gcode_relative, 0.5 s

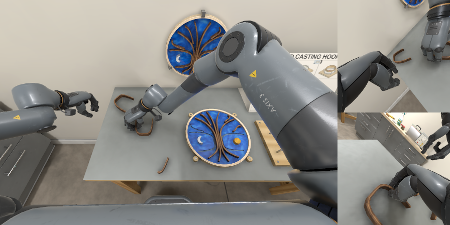R 466 159 23, -1 7 -100, -21 98 7, 7, tips 17 34 123, 24 58 125, 6 58 125, -13 40 67. L 482 328 134, 0 0 -100, -96 26 0, 15, tips 17 -31 124, 25 -62 125, 6 -62 124, -13 -41 67. Base. Camera 124 -1 608, 59 -1 -81, -2 -100 0

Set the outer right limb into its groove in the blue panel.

T1 G91 G1 X-0.3 Y0.0 Z0.1 A0.0 B0.0 C0.0 S0.0
T1 M100 (thumb) 2.4 21.9 -8.9
T1 M100 (index) -1.6 -10.4 -4.3
T1 M100 (middle) 0.0 -9.9 -5.3
T1 M100 (ring) 0.2 0.0 -2.6
T2 G91 G1 X0.0 Y0.0 Z0.0 A0.0 B0.0 C0.0 S15.7
